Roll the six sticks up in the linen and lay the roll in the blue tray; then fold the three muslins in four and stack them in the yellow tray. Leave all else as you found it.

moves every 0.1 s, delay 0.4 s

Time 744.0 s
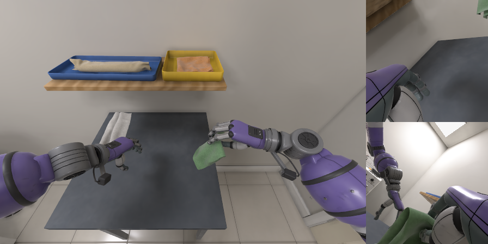C545 R525586317432567528433427513000t516543622i521557625m503557624r487553622e603584238 L453617320506599512457514411060t515490624i521416625m504416625r487415622e382557246 E500545

R493477505490514500500
R493477504490513501500
R493477505490513501500
R493478507491514499500
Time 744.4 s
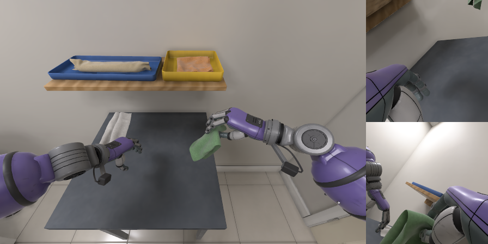C545 R522579319437572530437431534000t516543622i521557625m503557624r487553622e610575240 L453617320506599512457514411060t515490624i521416625m504416625r487415622e382557246 E500545

R494478508492515497500
R494480508495515496500
R494480508497515494500
R493481508498515493500
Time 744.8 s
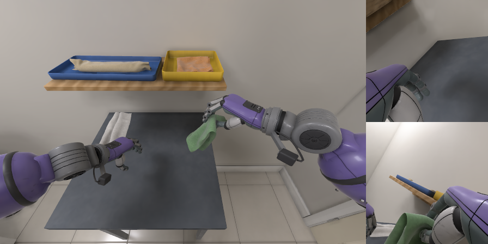C545 R519568322444577531446438557000t515543622i521557625m503557624r487553622e612570246 L453617320506599512457514411060t515490624i521416625m504416625r487415622e382557246 E500545

R493481508499514492500m501495498
R493482508500514492500
R493482508499515492500t502516493
R493482508499515492500r500499500e474478540
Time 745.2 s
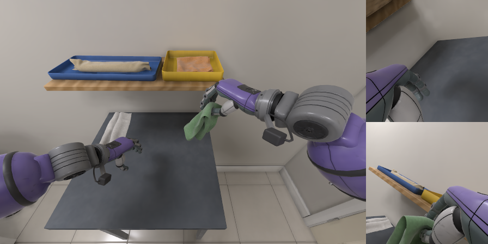C545 R517560325455582535457446572000t515543622i521557625m503557624r487553622e603574258 L453617320506599512457514411060t515490624i521416625m504416625r487415622e382557246 E500545

R493481509499514491500e475471539
R494481509499514491500e472471536
R493482509499514492500e469473531
R493483509499514492500
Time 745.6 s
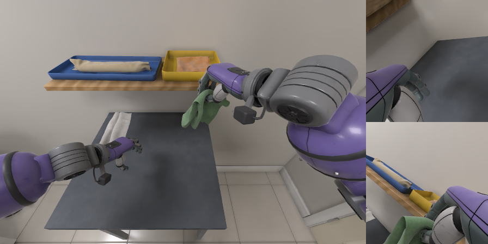C545 R515552329473587541468451581000t515543622i521557625m504557624r487553622e592571274 L453617320506599512457514411060t515490624i521416625m504416625r487415622e382557246 E500545

R493481509499514492500
R491482508499514492500e480453522
R491482508499514492500e495427517
R495484508499513492500e501423509
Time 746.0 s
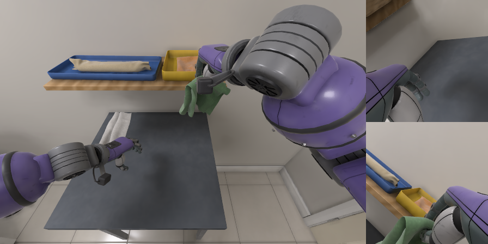C545 R513544333492590544480456587000t515543622i521557625m504557624r487552622e581559289 L453617320506599512457514411060t515490624i521416625m504416625r487415622e382556246 E500545

R498487507499510494500e499441502
R498491504500506497500e496465500
R499496502500502499500e498485499
hold
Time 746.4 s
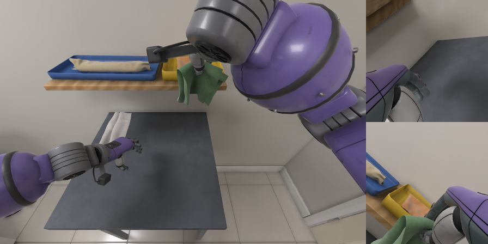C545 R510538336509590543492458590000t515543622i521557625m504557624r487552622e573539298 L453617320506599512457514411060t515490624i521416625m504416625r487415622e382556246 E500545

R500500500 L500500500
hold
hold
hold
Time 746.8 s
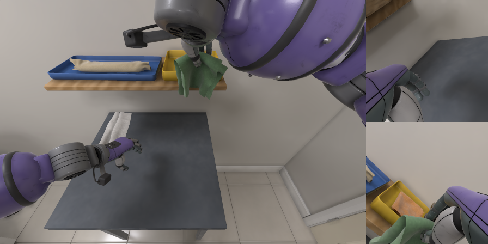C545 R510533338521589540500459591000t515543622i521557625m504557624r487552622e572522298 L453617320506599512457514411060t515490624i521416625m504416625r487415622e382556246 E500545

hold
hold
hold
hold
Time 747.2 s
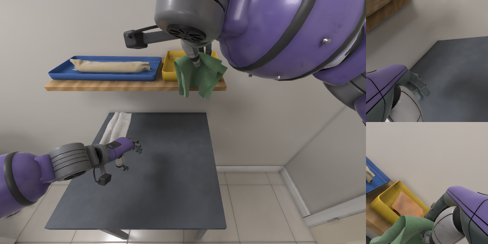C545 R510534338521589540500459591000t515543622i521557625m504557624r487552622e572522298 L453617320506599512457514411060t515490624i521416625m504416625r487415622e382557246 E500545

hold
hold
hold
R500500503498500500500
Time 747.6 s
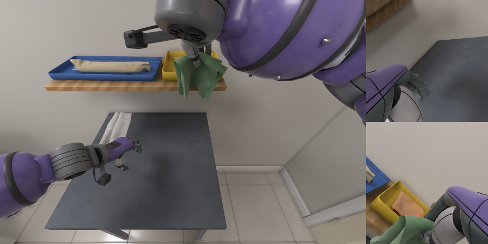C545 R510534338521589540500459591000t515543622i521557625m504557624r487552622e572522298 L453617320506599512457514411060t515490624i521416625m504416625r487415622e382557246 E500545

R500501507497500500500e501493499
R500502511495500500500e501492499
R500502513494500500500e501492499
R500502515493500500500e500492499
R500502515494500500500e500493499
R500502515494500500500e499492499
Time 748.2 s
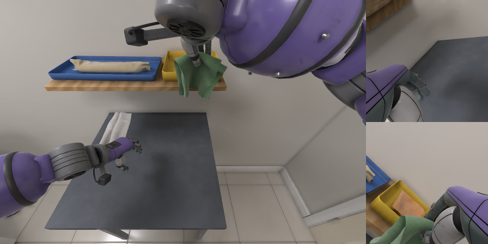C545 R510534340521590538500461592000t515543622i521557625m504557624r487552622e572521298 L453617320506599512457514411060t515490624i521416625m504416625r487415622e382557246 E500545

R500503515494500500500e497494500
R500502516493500501500e495497501
R500502515493500501500e493499502
R500503515494500500500e493500502
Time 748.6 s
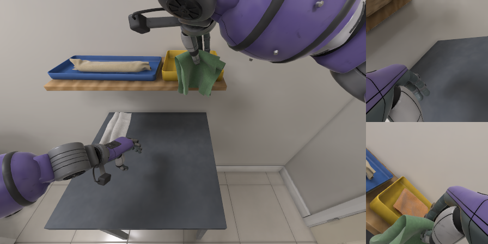C545 R510535345521593529500470595000t515543622i521557625m504557624r487552622e572518298 L453617320506599512457514411060t515490624i521416625m504416625r487415622e382556246 E500545

R500504514496500500500e493500502
R500503514496500500500
R500504514497500500500
R500504514497500500500
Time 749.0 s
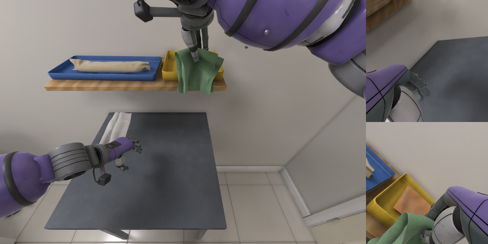C545 R510536351521596520500480598000t515543622i521557625m504557624r487552622e570516298 L453617320506599512457514411060t515490624i521416625m504416625r487415622e382557246 E500545

R500504514497500500500
R500503514497500500500
R500503513497500500500
R500504513497500500500
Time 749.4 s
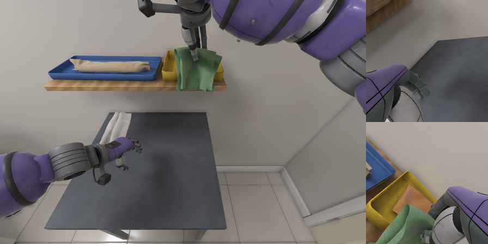C545 R510537356521597514501486599000t515543622i521557625m504557624r487552622e567516299 L453617320506599512457514411060t515490624i521416625m504416625r487415622e382557246 E500545

R500504513497499500500
R500503514497500500500
R500503513498500500500
R499503513498500500500
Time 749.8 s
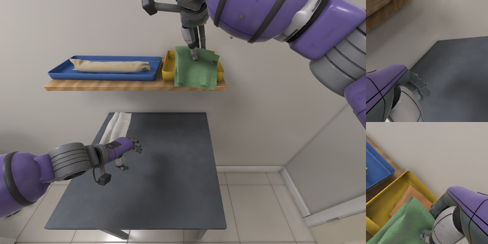C545 R510539363521597509501491600000t515543622i521557625m504557624r487552622e564517300 L453617320506599512457514411060t515490624i521416625m504416625r487415622e382557246 E500545

R500503512498500500500
R500502512498500500500
R500502512498500500500
R500502510
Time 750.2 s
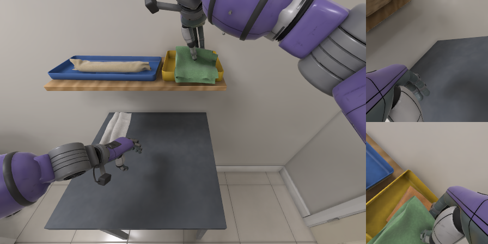C545 R510541368521598504500496600000t515543622i521557625m504557624r487552622e559517300 L453617320506599512457514411060t515490624i521416625m504416625r487415622e382557246 E500545

R500502507499500500500
R500501504
hold
hold
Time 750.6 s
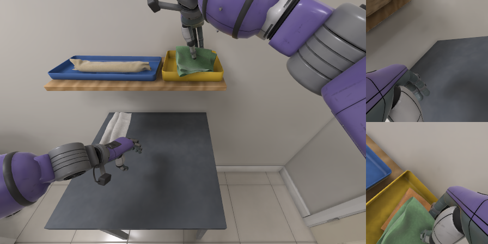C545 R510542373521598501500499600000t515543622i521557625m504557624r487552622e555516301 L453617320506599512457514411060t515490624i521416625m504416625r487415622e382557246 E500545

hold
R500500502
R500501505
R500502509
R500503511
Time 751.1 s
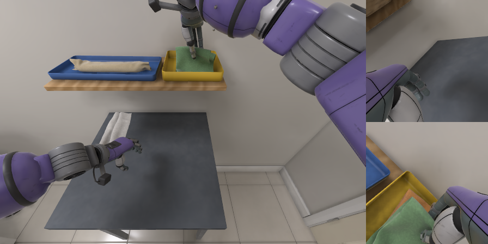C545 R510542375521598500500500600000t515543622i521557625m504557624r487552622e553516301 L453617320506599512457514411060t515490624i521416625m504416625r487415622e382557246 E500545

R499503511
R500502512
R500502512
R500502512
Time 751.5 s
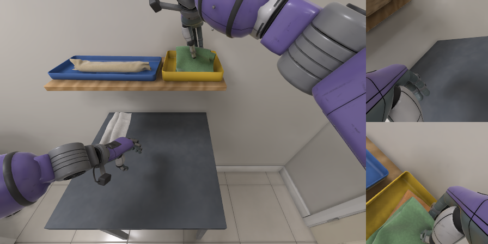C545 R510543376521598500500500600000t515543622i521557625m504557624r487552622e551516301 L453617320506599512457514411060t515490624i521416625m504416625r487415622e382557246 E500545

R499503512
R500503511501500501500
R500504510
R500504511500500502500
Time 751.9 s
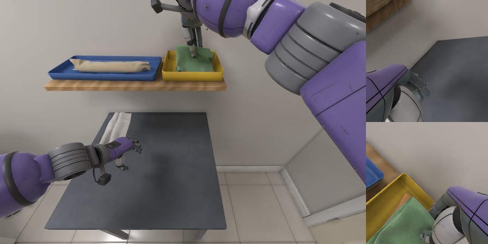C545 R510544381521598499500501600000t515543622i521557625m504557624r487552622e546516301 L453617320506599512457514411060t515490624i521416625m504416625r487415622e382557246 E500545

R500504511
R500504510501500502500
R500503508
R501502506e473495492
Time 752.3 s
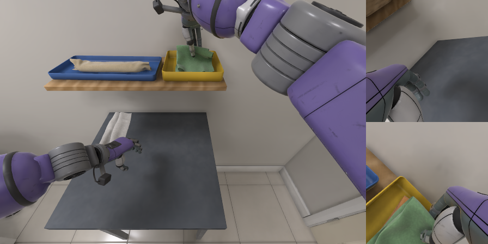C545 R510545386520598500500500600000t515543622i521557625m504557624r487552622e540516301 L453617320506599512457514411060t515490624i521416625m504416625r487415622e382557246 E500545

Re478495493
hold
hold
hold
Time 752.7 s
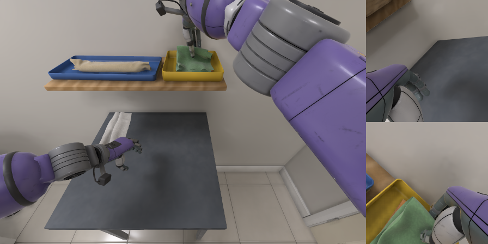C545 R510547390517598500500500600000t515543622i521557625m504557624r487552622e532515299 L453617320506599512457514411060t515490624i521416625m504416625r487415622e382557246 E500545

hold
hold
R500500502502500500500t503514494i500489496m500496498r500501500e511505504
R500500504503500500500t502503498i500496498m500501499r500506500e519507506
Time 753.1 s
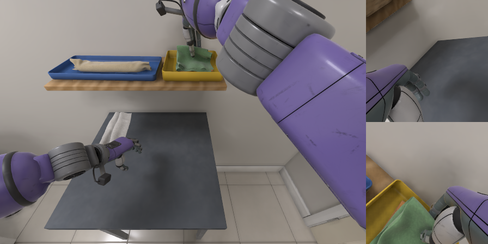C545 R510547391518598500500500600000t515543622i521557625m504557624r487552622e526513297 L453617320506599512457514411060t515490624i521416625m504416625r487415622e382556246 E500545

R501501503503500500500t500491501i500504500m500506501r500511500e519506506
R500500502502500500500t500487502i499508500m500507501r500511500
R500499501502500501500t500486502i500509501m500506501
R499502501t500493502i500504501
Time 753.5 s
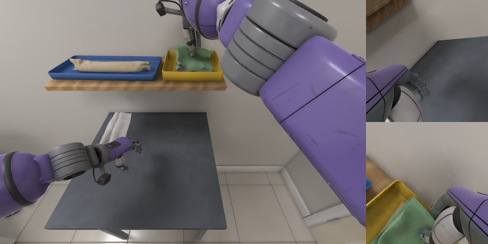C545 R510547392518598501500499600000t515543622i521557625m504557624r487552622e528514298 L453617320506599512457514411060t515490624i521416625m504416625r487415622e382556246 E500545

R501500502501500500500t500498500m500501500
R499499501502500500500
R500496502503500501500t500501500e512498501
R501494503503500502500
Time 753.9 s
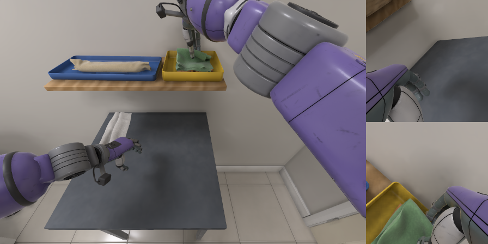C545 R510547393517598505500495600020t515530624i521564625m504564625r487564621e533516300 L453617320506599512457514411060t515490624i521416625m504416625r487415622e382557246 E500545

R501491503503499503500
R500492503503499504500
R501491503503500504500
R501490503503500504500
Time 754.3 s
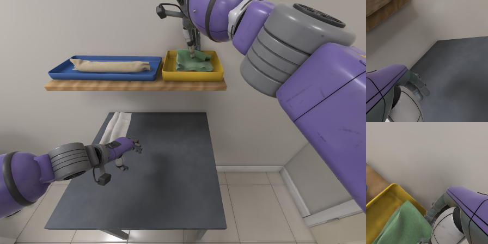C545 R510546394517598508501492600020t515529624i521564626m504565625r487565621e536516300 L453617320506599512457514411060t515490624i521416625m504416625r487415622e382557246 E500545

R500487499504499505500
R501483494505499506500
R502481491505499507500
R503481490504498507500
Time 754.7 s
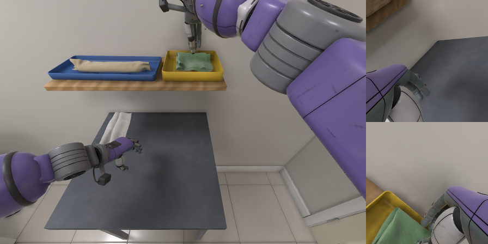C545 R510542395512599512501487599020t515529625i521564626m504565625r487565621e540515300 L453617320506599512457514411060t515490624i521416625m504416625r487415622e382557246 E500545

R504484487503497508500
R507487483502495508500
R510489481502494508500
R510489480501494508500
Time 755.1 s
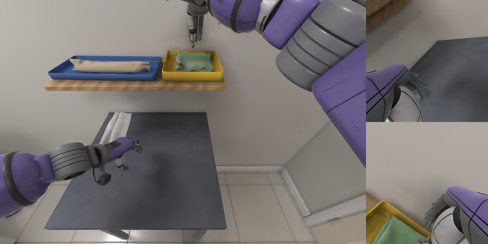C545 R510535393503598520500480598020t515530625i521564626m504565625r487565621e550514301 L453617320506599512457514411060t515490624i521416625m504416625r487415622e382557246 E500545

R510489479501494508500
R509489481501494507500
R506494488501496505500
hold
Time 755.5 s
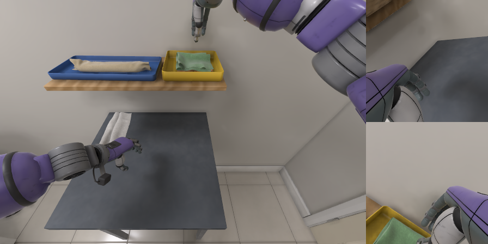C545 R513530386490597523496476597020t515530625i521564626m504565625r487565621e564516299 L453617320506599512457514411060t515490624i521416625m504416625r487415622e382556246 E500545

hold
hold
hold
B499500500
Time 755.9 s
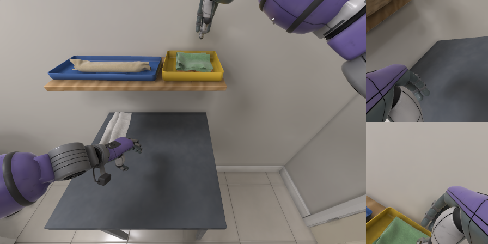C545 R515526380481595525492474596020t515530625i521564626m504565625r487565621e576519297 L453617320506599512457514411060t515490624i521416625m504416625r487415622e382557246 E500545

B490501500
B476504499
B463506499
B460506499
B468505499
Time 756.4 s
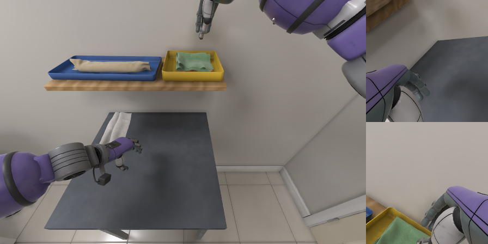C545 R515526380480595524492474596020t515530625i521564626m504565625r487565621e576519296 L453617320506599512457514411060t515490624i521416625m504416625r487415622e382557246 E500545

B485502499
hold
hold
hold
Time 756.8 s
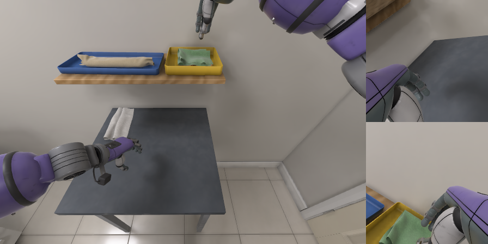C545 R514527381480595524491474596020t515530625i521564626m504565625r487565621e575519296 L452618321506599512458514410060t515490624i521416625m504416625r487415622e381557245 E500545

hold
hold
hold
hold
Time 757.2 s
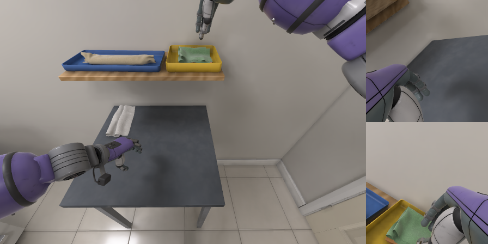C545 R517531384480595524491474596020t515530625i521564626m504565625r487565621e578523300 L455622324506599512458514410060t515490624i521416625m504416625r487415622e384561249 E500545

R507502492 L496503509499498500500
R515504482500499500500t500497500i500502500m500502500r500503500 L491505518499495500500
R525508474500498500500 L487508530498492501500
R531511467t500498500i500502500r500502500 L484511539497490502500t500502500i500498500m500497500r500498500
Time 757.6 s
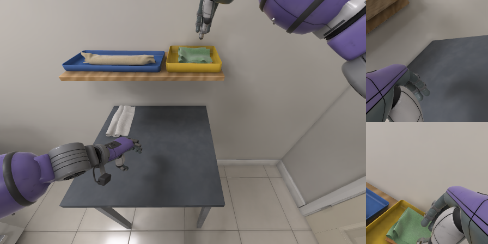C545 R517530383480595524491474596020t515530625i521564626m504565625r487565621e578523300 L455622323506599512458514410060t515490624i521416625m504416625r487415622e384561249 E500545

R533511463499498500500 L482512543497489501500t500503500i500497500r500497500
R534512461499497500500t500498500i500502500m500502500r500502500 L480512544497488501500
R534514464499497499500t500497500i500503500m500503500r500503500e540509468 L480512543497489501500
R534518467499497498500e537509466 L480512544497489502500
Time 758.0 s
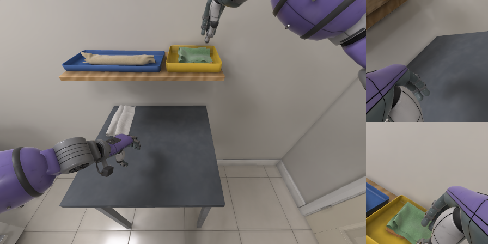C545 R522532377480595524490474596023t515527625i521566626m504566625r487567621e586526297 L451624330505599511464512408060t515491624i521416625m504416625r487415622e386563252 E500545

R533525472498497497500e532510466 L481510544498491502500
R533530477498497496500t500498500i500502500m500502500r500501500 L481508544499492501500
R534533479499498495500t500497500i500503500m500502500r500502500 L481507544499493500500
R533533479499498495500t500498500m500502500 L481507544499494500500
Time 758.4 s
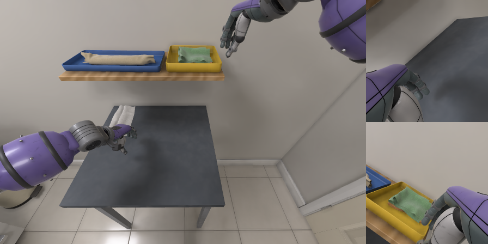C545 R534536363480595524487473596026t515526625i521567626m504568625r487568622e604531285 L444628346502600507477507403065t515493624i521413625m504413625r487413622e393569262 E500545

R533533480499497495500 L481506545499494501500
R533534480499497495500t500498500i500501500m500502500r500502500 L481507545499494501500
R533534480499498495500i500502500m500502500r500503500 L484505537499495501500
R532535480499498495500t500498500m500502500r500502500 L489504526500496501500
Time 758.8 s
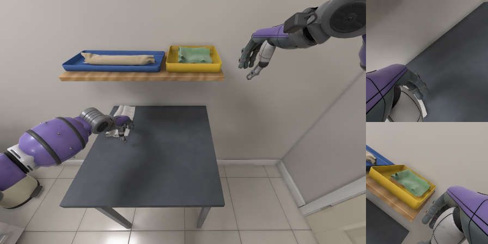C545 R550549351485596522482475595033t515523625i521571626m504571625r487571622e616536270 L435633366501600502490502400065t515493624i521413625m504413625r487413622e403571273 E500545

R528538482499499496500 L494502514
R523541484498501497500t500498500i500502500m500502500r500501500 L497501505501499501500
R519544487498502499500t501496500i500503500m500503500r500503500
R516547488498503499500m500503500r500503500
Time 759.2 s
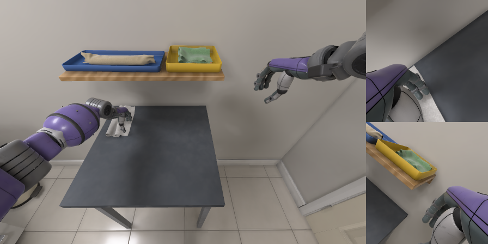C545 R564563342491597521477478595037t515521624i521573626m504573625r487574622e624538254 L428636383501600500498500400065t515493624i521413625m504413625r487413622e418569288 E500545

R515549489498504500500
R514548489499504500500t500499500
R512538491499503500500
R508527493499502499500
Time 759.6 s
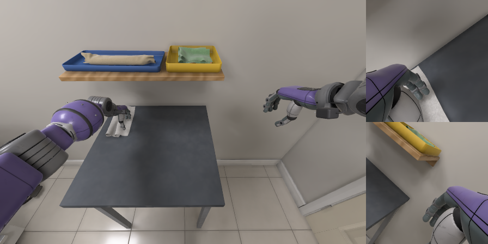C545 R575580335495598519477480595042t515519624i521575626m504575625r487576622e627537242 L426636387500600500500500400065t515493624i521413625m504413625r487413622e424568291 E500545

R504515497
hold
hold
hold
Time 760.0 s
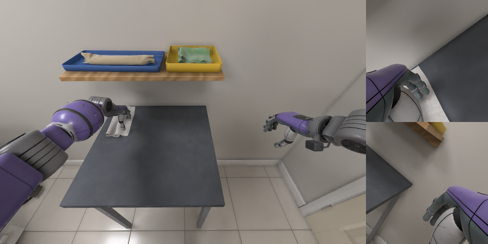C545 R580599331496598517481482597046t515516624i521577626m504577625r487577622e628539238 L426636387500600500500500400065t515493624i521413625m504413625r487413622e424568291 E500545

hold
R500500500 L500501500
L501502500
L501504500
L501506500
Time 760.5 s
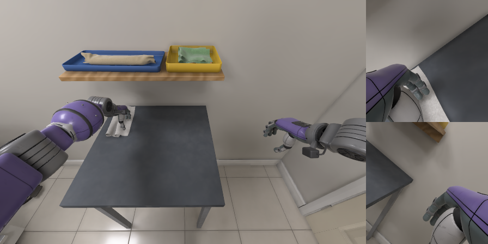C545 R582603330497599517482483597046t515516624i521577626m504577625r487577622e628539238 L426636387500600500500500400065t515493624i521413625m504413625r487413622e424568291 E500545

L501507500
L500506500
L500505500
L500504500
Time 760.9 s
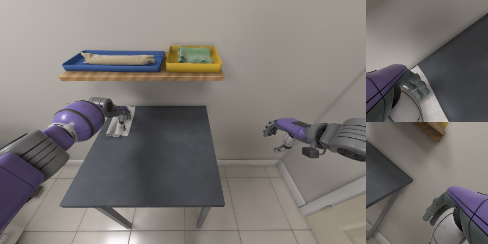C545 R582603330497599517482483597046t515516624i521577626m504577625r487577622e628539238 L426637387500600500500500400065t515493624i521413625m504413625r487413622e425568291 E500545

hold
hold
L503501499
L507501497
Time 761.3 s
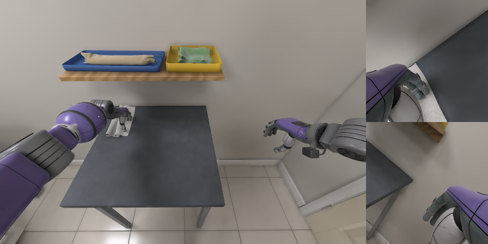C545 R582603330497599517482483597046t515516624i521577626m504577625r487577622e628539238 L427640387500600500500500400065t515493624i521413625m504413625r487413622e427569292 E500545

L513501494
L518501491e485504491
L520501489m500499501
L521501489t501500500
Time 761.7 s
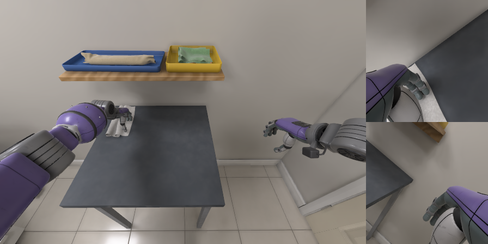C545 R582603330497599517482483597046t515516624i521577626m504577625r487577622e628539238 L428640387500600500500500400065t514493624i521413625m504413625r487413622e427569292 E500545

L522501490
L521501490
L522501489m500501500
L521501489
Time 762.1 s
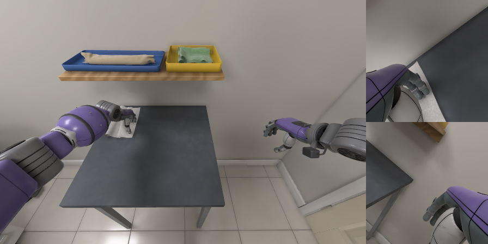C545 R582603330497599517482483597046t515516624i521577626m504577625r487577622e628539238 L434640384500600501500501400066t514493624i521413625m504413625r487413622e422570289 E500545

L521501490
L519501491
L513501494m501501500
hold
